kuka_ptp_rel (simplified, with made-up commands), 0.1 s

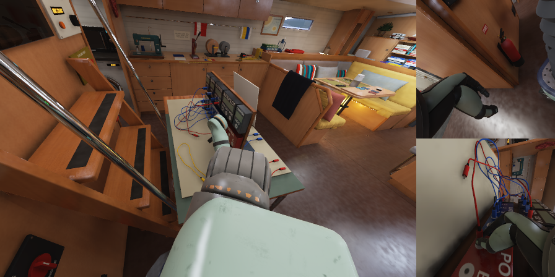R joints -2 19 65 110 19 -92 1, 135 -721 911, -48 -43 -77, 66 -75 1, 0, tips 15 33 104, 13 50 106, 6 38 53. L joints -27 31 -23 75 5 3 16, 131 339 537, 0 0 -100, -99 17 0, 13, tips 13 -21 105, 13 -57 105, 5 -37 62. Torso joints 280. Base. Head -72 40. Camera 64 -80 1415, 17 -73 -66, -95 -30 9

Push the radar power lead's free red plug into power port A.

R: PTP_REL {A1 -0.07, A2 0.00, A3 0.12, A4 0.08, A5 0.15, A6 -0.06, A7 -0.07}
